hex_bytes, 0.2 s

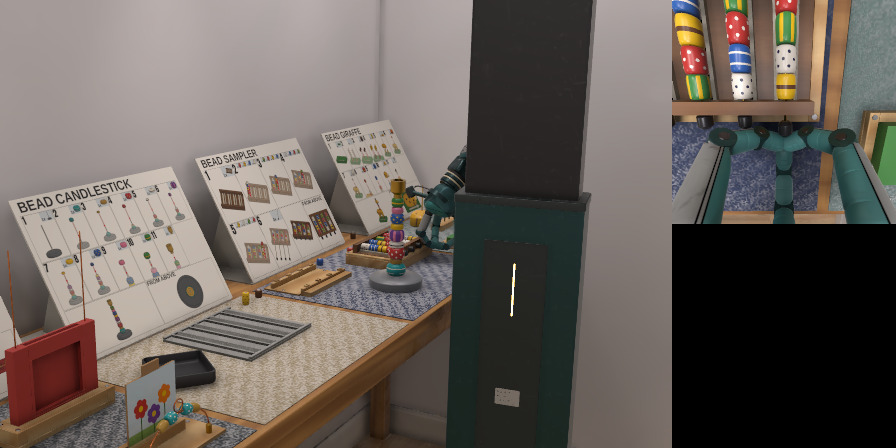R 244 535 2055, -15 99 9, 85 8 52, 0, tips 0 -7 136, 5 3 136, -6 4 136. Base. Camera 560, 0 23 97, 100 -1 0

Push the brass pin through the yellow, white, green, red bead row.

8357E97F5800800800FFF8007C782684F8218397B9820838800800800
